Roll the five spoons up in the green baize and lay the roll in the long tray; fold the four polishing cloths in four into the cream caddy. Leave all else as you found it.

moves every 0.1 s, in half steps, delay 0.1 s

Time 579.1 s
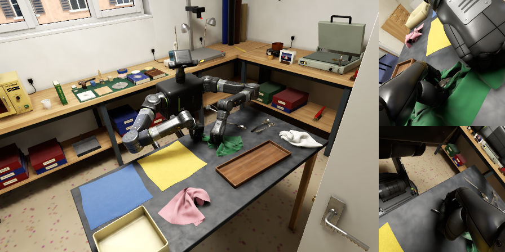C533 R495701534500600500551499586000t517538605i520551605m506545565r490543558l478541553e414672492 L525700517501600501552499586001t517466623i523447624m503454624r489457556l478458551e592658593

Rt503514492i502488493m500500499l500501499
Li499508497
Rt502515491m500500499r499501499
hold
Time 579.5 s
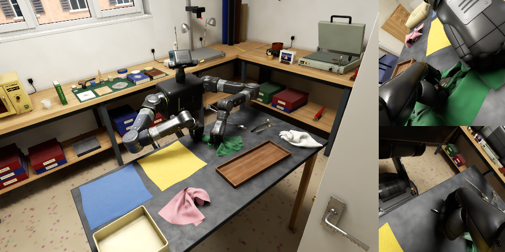C533 R495701534500600500550499586000t517538606i520550606m506545564r490543557l478542552e414672492 L525700517501600501552499586001t517466623i523447624m503454624r489457556l478458551e592658593

Rt503516491i503487492l500500499 Li498508497m501508496
hold
Lm501509496
Rt502517489i503486490 Lt500482494i498509497
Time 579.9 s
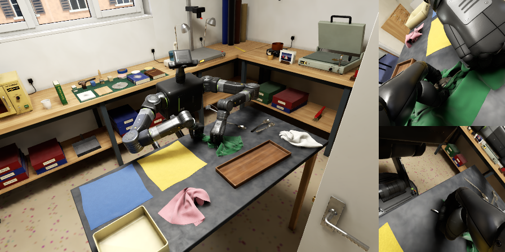C533 R495701534500600500550499586000t517538607i519550607m507545563r489543556l478542551e414672492 L525700517501600501552499586001t517467623i524447625m506454624r489457556l478458551e592658593

hold
hold
Lt500481494
Lt500482494i498508497m501507495
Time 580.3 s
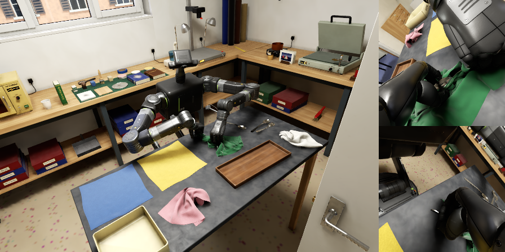C533 R495701534500600500550499586000t517538607i520550608m507545563r489543556l478542551e414672492 L525700517501600501552499586001t517467624i524448625m504455625r489457556l478458551e592658593

Lt499490497i499500499m501499498r500500503l501502502
Lt498501500i501490501m501486501r501504505l501502506
Lt498507501i500486501m502480502r500501507
Lt498509501i500485501m502481501r500501504l500501504
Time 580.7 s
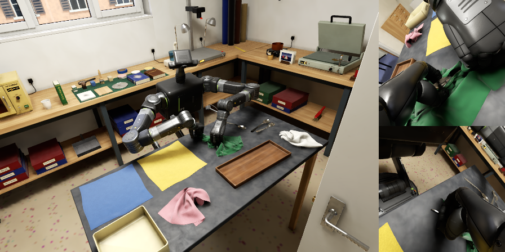C533 R495701534500600500550499586000t517538607i520550608m507545563r489543556l478542551e414672492 L525700517501600501552499586005t517466623i524444625m505447625r490459559l479460554e592658593

Li500488500r500500503
Lt499503500i500491499r500500502l500500502
Lr500500502
Lm500500501r500500502
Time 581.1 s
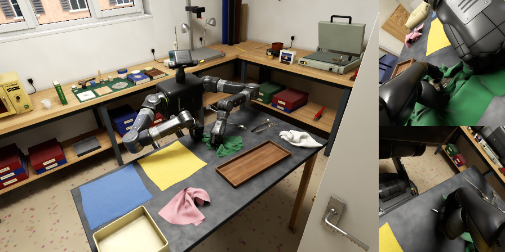C533 R495701534500600500550500586000t517538607i520550608m507545563r489543556l478542551e414672492 L525700517500600500552499586029t515474624i524429625m506432625r490459564l478460558e592658593

Lt500498500i500496500m500499500r500501502l501501502
Lt501491498i500502500m500503499r500501501l501501500
Lt502484496i499507499m500507497r500500497l501500498
Lt502480494i499510499m500509497r500500497
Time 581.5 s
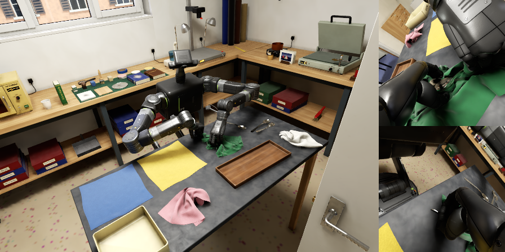C533 R495701534500600500550500586000t517538607i520550608m507545563r489543556l478542551e414672492 L525700517500600500552499586024t515470624i524428625m506433625r490460565l479461559e592658593

L499496502i499508499r500500497l501500497
L499492502t500494499i500503500r500500497l501500498e500490500
L499488502t500501501m500500501l500500498
L499486502t499508503i501497501m500498502r500500497l500500498
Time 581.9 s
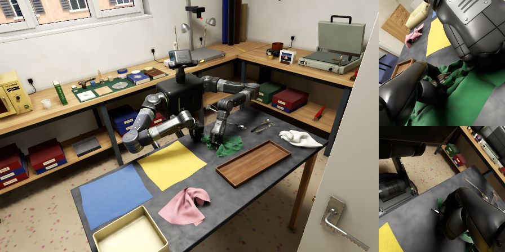C533 R495701534500600500551499586000t517538607i520550608m507545563r489543556l478542551e414672492 L525699517500600500552499586004t516457620i523436624m506440623r490460561l479461556e592658593

L501484503r500499498l500499498
Rt502517489 L501484503497500501500m500499501
Rt502515491i502489492 L501488503t499509502i500501501m500496501r500500506l500500505
Rt502512493i502491494m500500501r500499501l501500501 L499492504t500510502i500499501m500495501
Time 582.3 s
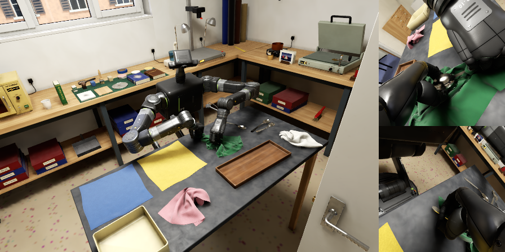C533 R495701534500600500550499586000t517539607i520549607m507545563r489543556l478542551e414672492 L525697517500600499552500586015t515465623i524433625m506437625r490459560l479460554e592656594

Rt501509495i501494496m500500502l501499502 Ll500501505
Rt501505497i501496498m500499503r500499503l501499503
Rm500499504r500499503l501499503 Lm500499500r500500501
Rm500499504r500499504l501499503
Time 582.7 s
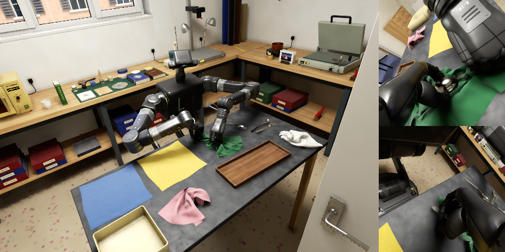C533 R495701534500600500550499586000t518539607i521549607m507544565r490542558l478541553e414672492 L525697517500600499552501586025t515473625i524433626m506433626r490460565l479461559e592656594

Rt500506497
Rm500500502l500499502
Lt500497500i500503500m500502500
Rm500500501 Lt500493500i500506500m500506500
hold
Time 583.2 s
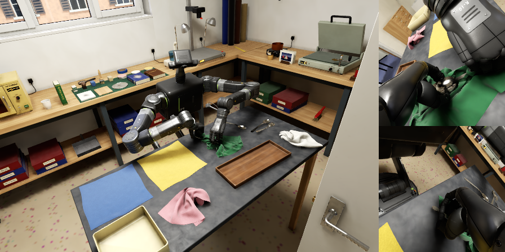C533 R495701534500600500550499586000t518539607i521549607m506543569r490541561l478539556e414672492 L525697517500600499552501586025t515473625i524433626m506433626r490460566l479461559e592656594

Lt500499500i500501500m500506500
Ri499498498r500499501 Lm500506500
Rt501506497i499497498 Lm500506500
Rt501507496i499496497r501500500 Lm500506499
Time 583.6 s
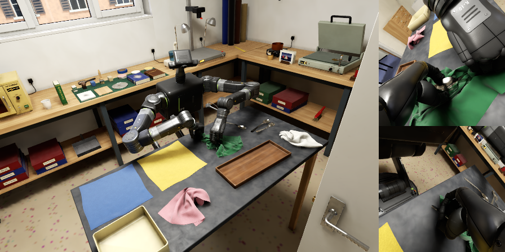C533 R495701534500600500550499586000t517539607i520550607m506543570r490541562l478539556e414672492 L525697517500600499552501586017t515470625i524436626m506441626r490460566l479461559e592656594

Ri501495497m500500499r500501499l501501499 Lt500500499m500506499
Rt501508496i501494496r500501498 Lm500503500
Rt502508496m500500498 Lt501490498i500505499m499503499r500500499
Rt502506497i501495497m500500497r500500497l500501498 Lt501483496i499509498m499505497r500500497l500500498
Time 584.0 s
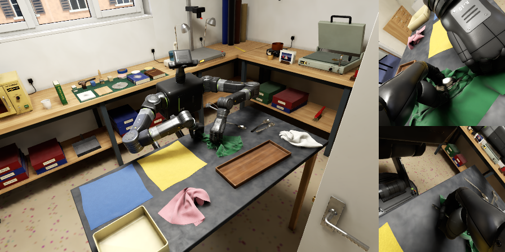C533 R495701534500600500550499586000t517540606i519550607m507543569r490542561l479540555e414672492 L525697517500600499552501586015t515471624i524435626m507446626r490460566l479461559e592656593

Rt501502499i500499499m500500497 Lt502478493i499511496m499508495l501500497
Rm500501498 Lt502482494i499508497m500509495r500500497
Rt500501498m500501500r499500500 Li499507497r500500497l501499497
Ri501499499m500500501r500500501l500499501 Lr500500497
